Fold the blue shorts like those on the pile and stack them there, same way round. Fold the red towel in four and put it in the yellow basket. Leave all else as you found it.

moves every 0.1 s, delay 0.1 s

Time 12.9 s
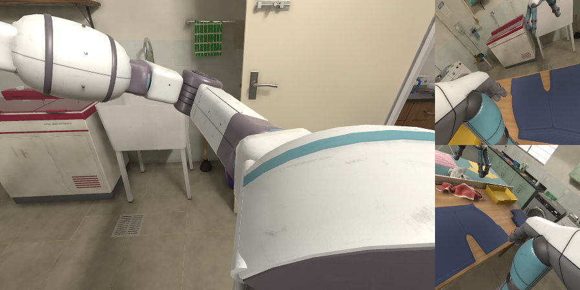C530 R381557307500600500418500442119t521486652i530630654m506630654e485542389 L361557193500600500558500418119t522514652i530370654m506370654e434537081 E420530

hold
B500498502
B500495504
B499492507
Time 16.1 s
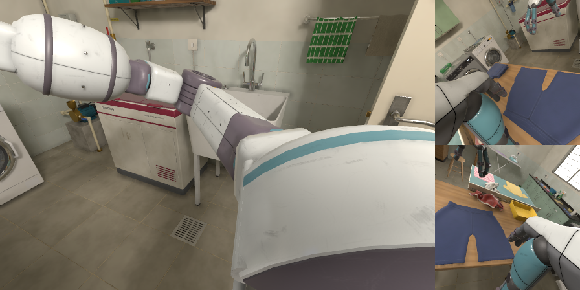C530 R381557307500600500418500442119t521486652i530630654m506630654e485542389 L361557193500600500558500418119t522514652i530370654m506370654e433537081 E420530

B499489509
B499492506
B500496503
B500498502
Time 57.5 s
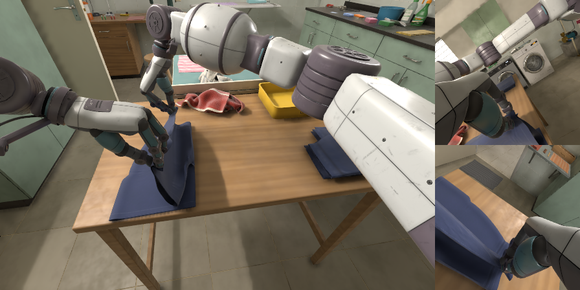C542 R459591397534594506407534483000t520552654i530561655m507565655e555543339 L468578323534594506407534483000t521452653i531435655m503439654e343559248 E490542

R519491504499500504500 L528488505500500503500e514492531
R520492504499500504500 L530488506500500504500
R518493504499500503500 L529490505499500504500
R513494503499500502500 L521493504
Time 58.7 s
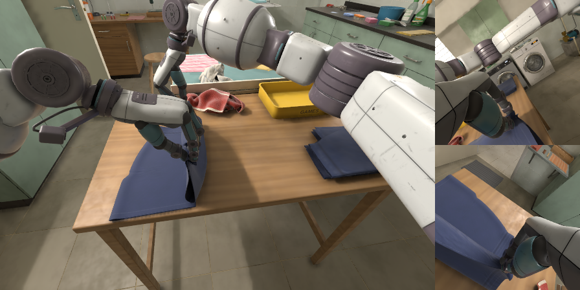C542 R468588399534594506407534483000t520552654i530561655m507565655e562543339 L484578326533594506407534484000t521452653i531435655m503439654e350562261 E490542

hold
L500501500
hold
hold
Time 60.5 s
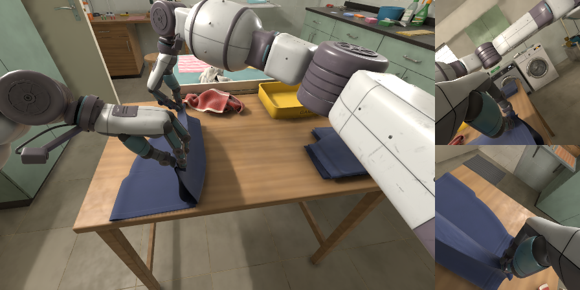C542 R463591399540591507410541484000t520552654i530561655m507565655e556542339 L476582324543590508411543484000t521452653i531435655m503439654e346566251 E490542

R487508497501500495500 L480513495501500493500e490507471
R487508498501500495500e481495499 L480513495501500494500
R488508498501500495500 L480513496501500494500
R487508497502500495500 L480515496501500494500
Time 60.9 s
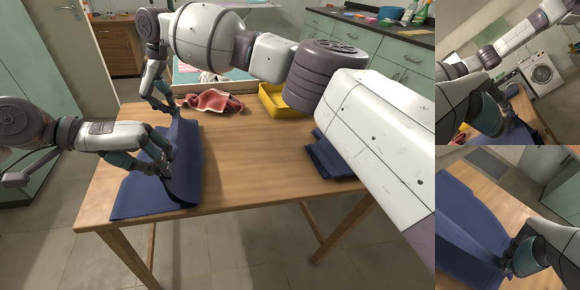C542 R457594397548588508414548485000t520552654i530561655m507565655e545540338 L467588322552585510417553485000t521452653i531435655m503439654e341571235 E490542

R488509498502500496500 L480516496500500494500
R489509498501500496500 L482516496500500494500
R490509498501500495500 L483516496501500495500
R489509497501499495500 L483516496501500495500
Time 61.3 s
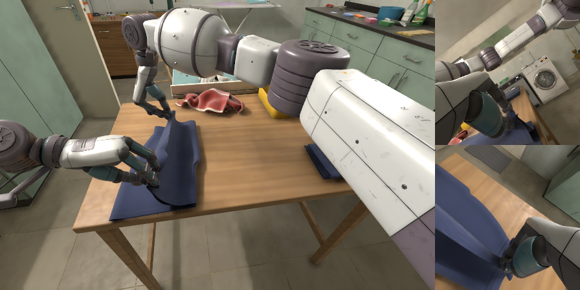C542 R453597396553584509417554486000t520552654i530561655m507565655e539541338 L460594320559580511421560486000t521452653i531435655m503439654e339574227 E490542

R490509498501500495500 L482517496501500494500
R491510498501500496500 L483518497501500494500e499505484
R491511498501500496500 L484518497500500495500
R491512499501500496500 L484518496500500496500
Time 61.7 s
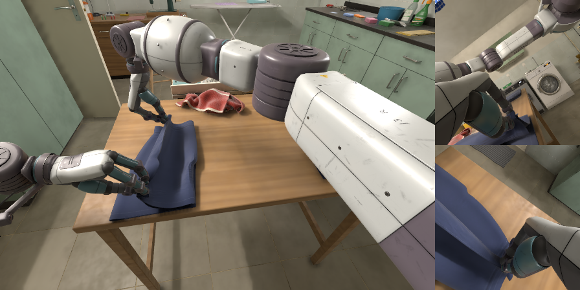C542 R449602395559580511421560486000t520552654i530561655m507565655e529542336 L452602319566574512427567487000t521452653i531435655m503439654e339577217 E490542

R491513499501500496500 L484518497501500497500
R492512499 L486516498501500498500
R494511499500499498500 L488514497500501498500
R497509499 L492510498
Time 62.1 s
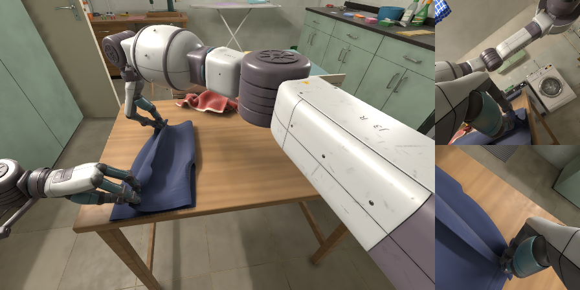C542 R446607395562577511424563487000t520552654i530561655m507565655e524544335 L446608318569571513430570488000t521452653i531435655m503439655e339579213 E490542

R498506500501500499500 L495507499
L498504500
R499500500
L500500499
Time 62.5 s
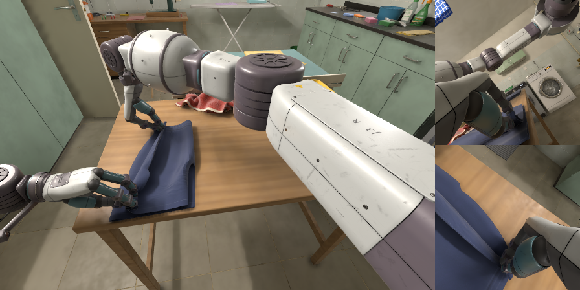C542 R445609395563576512425564487000t520552654i530561655m507565655e522545334 L444611317570571513430571488000t521452653i531435655m503439655e339580212 E490542

hold
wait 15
R500499500t505532485i498481491m499490494 L500499500t505469487i497519491m503509495
Rt502510495i499499499m499502498 L500497500t503488495i498503497m502497498
R501498499t501486499i500515500m499514499 L500496501t502509500i500488500m502484500
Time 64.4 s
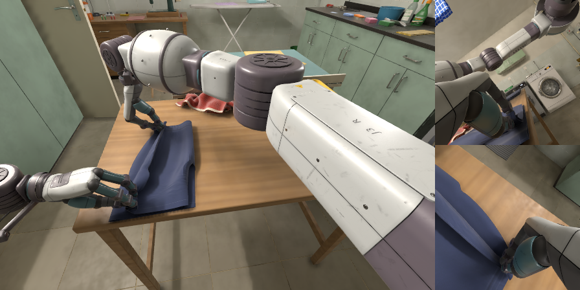C542 R445609394563577512425564487000t520552654i531561655m507565655e522545334 L444611317570571513430571488000t520452653i530434655m503439655e339580212 E490542

R501498499499500500500t501480500i500516500m500515500 L500496501t504516501i503484500m503484499
R500497499t502479501i500519500m500516501 L500496501t503519501i502483500m503483498
R499498499t500489501i499512500m500508501 L500497500t500512501i501490500m501490500
R498498499i499506500 L499497500t500504500i500497500m501497500
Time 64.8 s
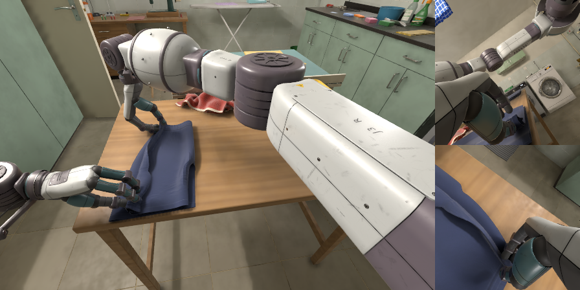C542 R445608394563577511425564486022t521536653i531577655m506580654e522545334 L444609318570571512430571488024t522464653i530419655m505420655e339580212 E490542

R498497500 L498497500
R496497500 L496497500500500499500t500499500i499501500m500501500
R494497499 L494498499t500499500i500501500
R491496498 L491498498e499499494
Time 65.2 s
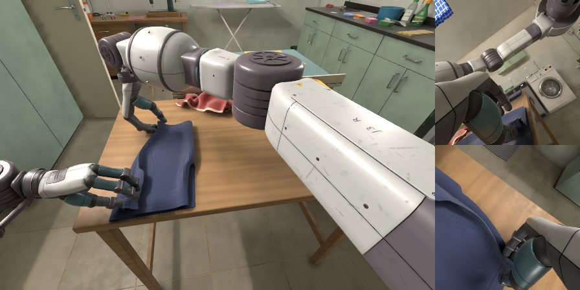C542 R444607394563577511425564486030t521532654i530583655m506583654e521544334 L443608318570570513431571488032t522468653i530416655m506416655e338579212 E490542

R489494498 L489496498e499500492
R488493498 L487495497e499500491
R487491497 L485493497e498497491
R487488498 L483490497e499498491
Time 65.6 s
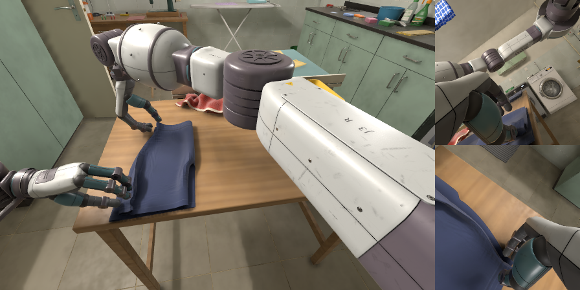C542 R439604393563577511425564486030t521533654i530583655m506583654e516543332 L439606317570570513431571488031t522468653i530417655m506416654e338579209 E490542

R486485498 L483487498e499500490
R488482498 L484484497e499500490
R490482498 L487482497e500501493
R495484499 L491484499e500501495
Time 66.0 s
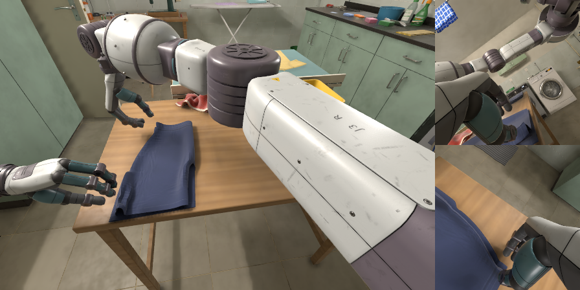C542 R434598392563577511425564486030t521533654i530583655m506583654e509540329 L431601315570570513431571488031t522468653i530417655m506416654e338578205 E490542

R497488499 L495488500e500502497
L497494500e500502498
hold
R500500501 L500500500
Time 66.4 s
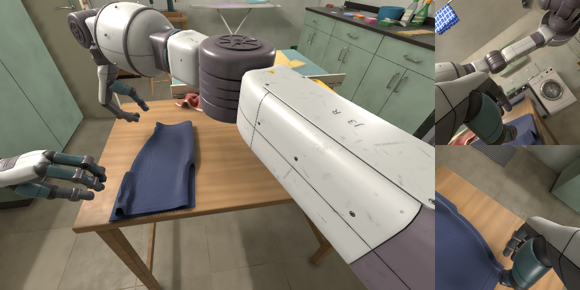C542 R432593392563577511425564486030t521533654i530583655m506583654e506537328 L428595315570570513431571488031t522468653i530417655m506416654e338578203 E490542

hold
hold
R501498500501502501500 L502500501500500502500
R501497499501504502500 L505499502499500504500
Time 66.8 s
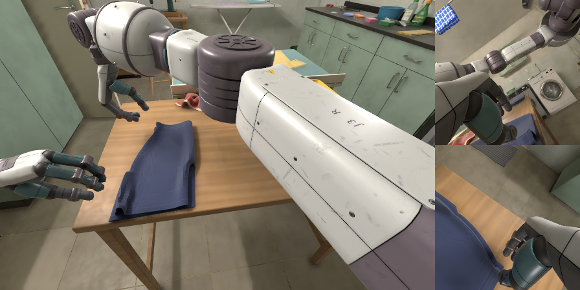C542 R432592392563577511425564486030t521533654i530583655m506583654e506537328 L429595315570570512431571488031t522468653i530417655m506416654e338578203 E490542

R501495499500506504500t500499500i500501500m500501500e514495504 L509499503499500506500
R501493499500508506500 L512499504499500508500
R501491500501510507500t500498500i500502500m500503500 L514499504498499510500
R501492499501511508500t500499500i500501500m500501500 L516499505498499511500
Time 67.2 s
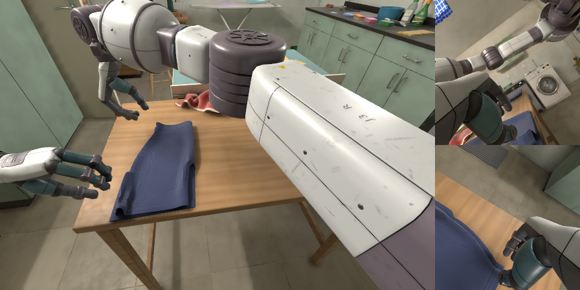C542 R432591391560580506420560494031t521532654i530584655m506584654e512535330 L432596316564576511425565487031t522468653i530417655m506416654e338578207 E490542

R501491499500511508500t500497500i500503500m500503500 L516498505498500512500
R501491499500511508500t500499500i500501500m500501500 L515499505498500512500
R500492498501512508500t500497500i500503500m500503500 L514499504498500512500
R500493498501512508500t500499500i500501500m500501500 L514500504498500511500
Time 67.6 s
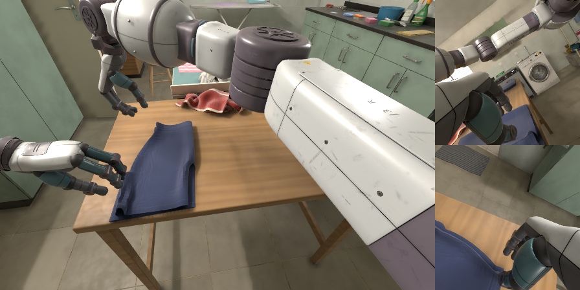C542 R432587390551586498414551508036t521530654i530586655m506587654e521535334 L438596318549586509415550485031t522468653i530417655m506416654e338577215 E490542

R500493498501512509500t500496500i500503500m500503500 L514499504499500511500
R500494499501511509500t500499500i500501500m500500499 L514500504499500512500
R500495499501511508500t500496500i500503500m500503500e521500505 L513500504498499512500
R499495498501512507500t500499500i500501500m500501500e522499503 L513501503498499510500
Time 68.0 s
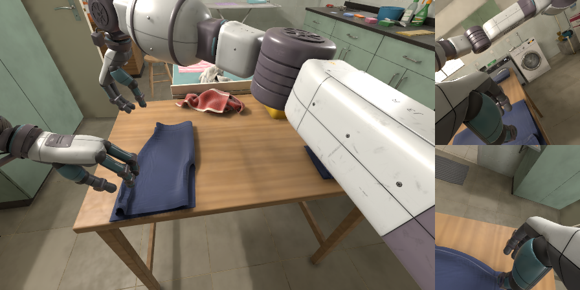C542 R431584389538592492411539525041t521528654i530589655m506589654e532536337 L443596320533594506407534484031t522468653i530417655m506416654e340577225 E490542

R498495497502512507500t500496500i500503500m500504501e520499503 L513502503499500509500e505498522
R498496498502512506500t501499500i500501500m500501500 L513504503499500507500e506499521
R498496498503513506500t501497500i500503500m500503500 L512506503499500506500
R497497497503513505500t500499500i500501500m500500499 L512508502499500506500
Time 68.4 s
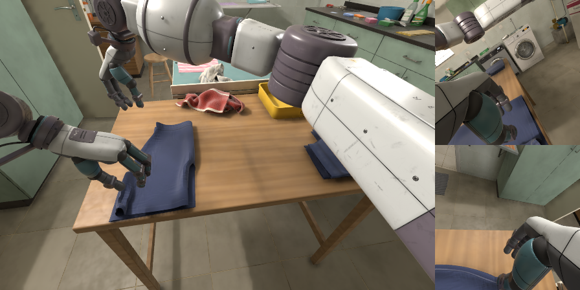C542 R430582388526596488415529544046t521525654i530591655m506591655e542536338 L449597321519598504404519482031t522468653i530417655m506416654e343576237 E490542

R497497497503512505500t500497500i500503500m500503500 L512508502499500507500
R496498497504512505500t500499500i500501500m500501500 L511509502499500507500
R496499496504513505500t500497500i500503500m500503501 L508510502499500506500
R496498496503513506500t500499500i500501500m500501500 L506510501499500506500
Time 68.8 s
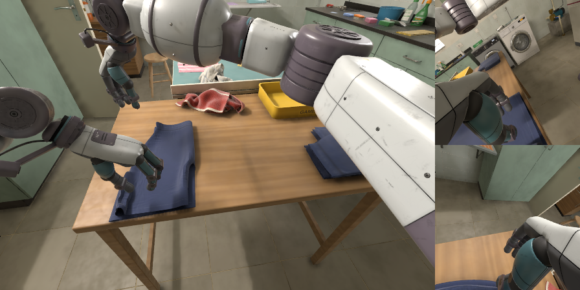C542 R428581387518598489422521559050t521523654i530593655m506593654e546535338 L453601322510599502402510482031t522468653i530417655m506416654e345577243 E490542

R495499497504512505500t500497500i500502500m500502500e509497500 L503510501499500505500
R494500496505512504500e505495500 L502510500499500504500
R493500495505512504500e503496500 L500509500
R494500495505512504500e502498500 L499510500500500502500
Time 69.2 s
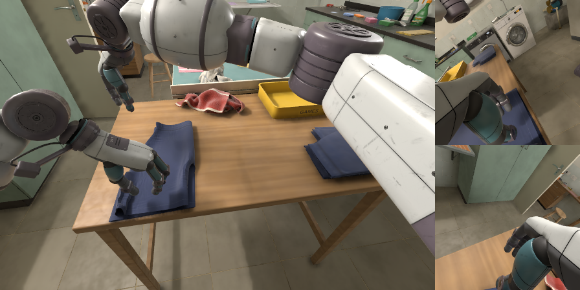C542 R426580386508599492434511574054t521521654i530595655m506595654e549534339 L454605322503600500402503482031t522468653i530417655m506416654e347578247 E490542

R494499497505511504500e500499500 L497510500
R494500497504509503500e498499500 L497509499500500501500
R495501497503507502500e497499500 L497506499500500501500
R497500498502505501500e500498499 L498504499
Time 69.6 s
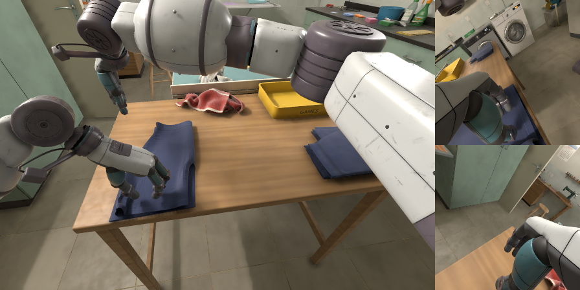C542 R423580384502600498446502584055t521520653i530596655m506595654e550534339 L453609322501600500402501482031t522468653i530417655m506416654e347579246 E490542

R499499499501502501500 L499502500
hold
hold
hold
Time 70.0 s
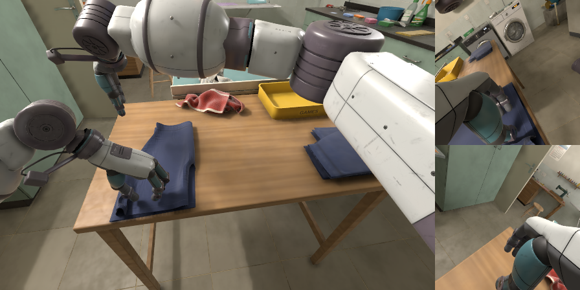C542 R422581384500600500450500587055t521520653i530596655m506595654e549534339 L453611322500600500402500482031t522468653i530417655m506416654e347580246 E490542

L498500500
R500500500 L495500499
L492500498
L489500498
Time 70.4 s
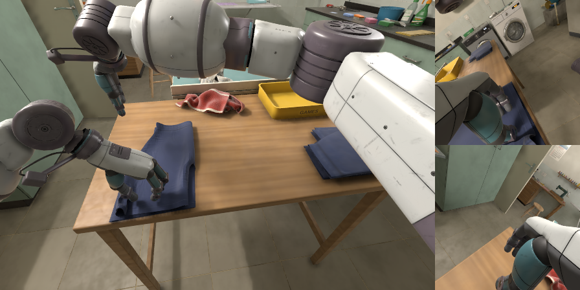C542 R422581384500600500450500587055t521520653i530596655m506595654e549534339 L452611322500600500402500482031t522468653i530417655m506416654e347579245 E490542

L486500498
L484500498
L484500497
L484501497
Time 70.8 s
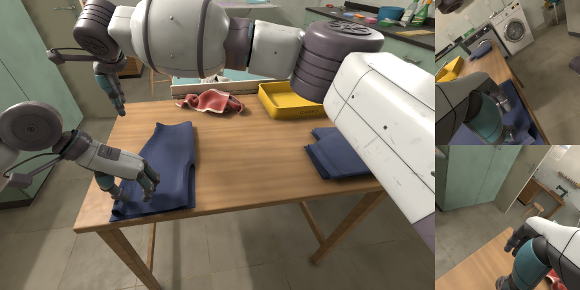C542 R422581384500600500450500587055t521520653i530596655m506595654e549534339 L446611321500600500402500482031t522468653i530417655m506416654e345578240 E490542

L484501497
L485501497
L484501498
L484502498
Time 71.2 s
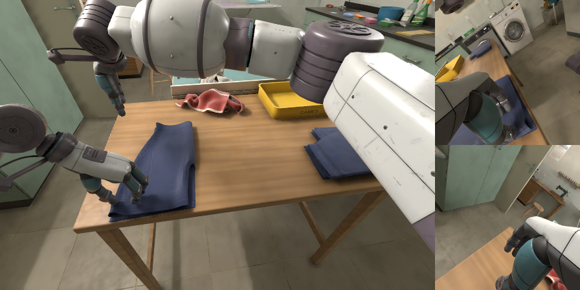C542 R422581384500600500450500587055t521520653i530596655m506595654e549534339 L439612320500600500402500482031t522468653i530417655m506416654e342576234 E490542

L484502497
L484501497
L484500497500501501500
L484500497e494491490
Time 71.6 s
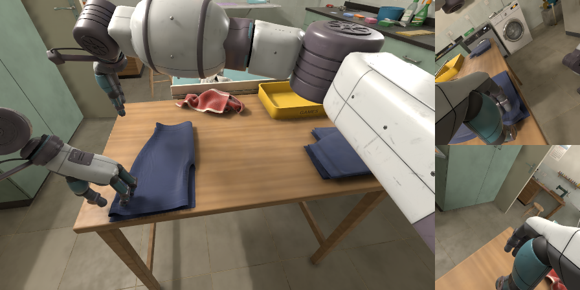C542 R422581384500600500450500587055t521520653i530596655m506595654e549534339 L432612319500600500402500482031t522468653i530417655m506416654e340573229 E490542

L484500497
L484499498
L485499498500499500500
L486499498500498500500
